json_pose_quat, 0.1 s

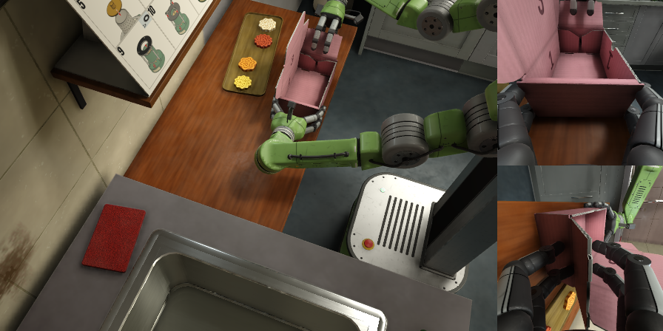R 504 -115 903, 0 89 -45, -1 45 89, 34, tips 19 -27 145, 18 23 146, -18 23 147, -18 -16 143. L 504 73 848, 1 -95 -32, -100 -1 0, 116, tips 18 68 147, 18 -64 146, -18 -65 147, -18 65 147. Base. Camera 342 874 1831, 19 -49 -85, -93 -37 0
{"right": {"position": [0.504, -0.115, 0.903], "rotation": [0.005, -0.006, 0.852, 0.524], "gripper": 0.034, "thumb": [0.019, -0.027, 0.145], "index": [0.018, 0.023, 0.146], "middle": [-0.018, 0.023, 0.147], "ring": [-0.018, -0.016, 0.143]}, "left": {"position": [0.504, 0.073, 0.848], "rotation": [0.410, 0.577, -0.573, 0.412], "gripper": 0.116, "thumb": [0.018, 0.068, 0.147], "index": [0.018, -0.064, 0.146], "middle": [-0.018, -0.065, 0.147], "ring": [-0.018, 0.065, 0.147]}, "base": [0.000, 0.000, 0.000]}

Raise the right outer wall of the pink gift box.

{"right": {"position": [0.502, -0.108, 0.895], "rotation": [0.015, -0.013, 0.911, 0.412], "gripper": 0.031, "thumb": [0.018, -0.023, 0.146], "ring": [-0.018, -0.029, 0.146]}, "left": {"position": [0.503, 0.071, 0.849], "rotation": [0.415, 0.573, -0.571, 0.416], "gripper": 0.101, "thumb": [0.018, 0.049, 0.151], "index": [0.018, -0.024, 0.148], "middle": [-0.018, -0.024, 0.148], "ring": [-0.018, 0.024, 0.148]}}
